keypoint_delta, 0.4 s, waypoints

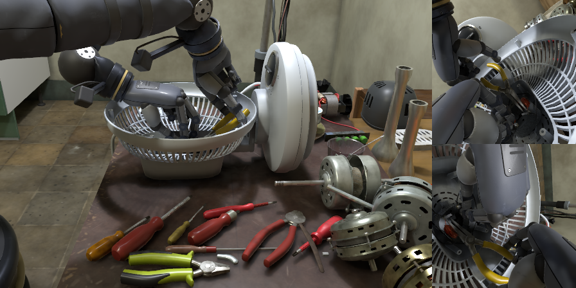R 37 291 694, 59 80 -13, -25 33 91, 38, tips 15 11 124, 14 83 125, 6 44 73, -10 41 62, -21 38 57. L -55 346 696, 39 92 6, -92 39 -1, 0, tips 14 -39 123, 23 -48 125, 6 -57 125, -10 -41 60, -22 -40 54. Camera 396, 1 45 89, 100 -2 0

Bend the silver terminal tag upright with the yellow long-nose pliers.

R502503504502495492502500499t500500500i500500500m500500500r500500503l501500502 L501512502497502500497503501t502498500i499502499m500506499r500500500l500500500
